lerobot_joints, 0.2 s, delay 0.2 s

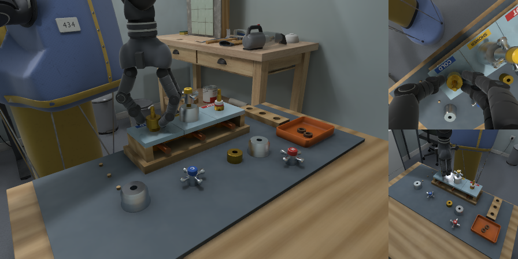R joints 120 39 -114 134 -71 13 155, 553 -162 932, 0 0 -100, 89 45 0, 34, tips 0 -29 176, 15 28 178, -15 28 178. Torso joints 596. Camera 941 -592 1165, -48 76 -43, 85 52 -3
{"j1.pos": 120.1, "j2.pos": 39.3, "j3.pos": -114.4, "j4.pos": 134.1, "j5.pos": -70.9, "j6.pos": 13.3, "j7.pos": 155.3, "grip.pos": 23, "thumb_x.pos": 0.0, "thumb_y.pos": -28.9, "thumb_z.pos": 176.1, "index_x.pos": 15.2, "index_y.pos": 28.3, "index_z.pos": 178.0, "middle_x.pos": -15.2, "middle_y.pos": 27.8, "middle_z.pos": 177.9, "t1.pos": 596.4}

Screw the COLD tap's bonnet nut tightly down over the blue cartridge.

{"j1.pos": 121.5, "j2.pos": 38.9, "j3.pos": -115.5, "j4.pos": 133.7, "j5.pos": -70.0, "j6.pos": 14.3, "j7.pos": 114.1, "grip.pos": 23, "thumb_x.pos": 0.0, "thumb_y.pos": -29.0, "thumb_z.pos": 176.0, "index_x.pos": 15.2, "index_y.pos": 28.8, "index_z.pos": 177.9, "middle_x.pos": -15.2, "middle_y.pos": 28.4, "middle_z.pos": 177.3, "t1.pos": 596.8}
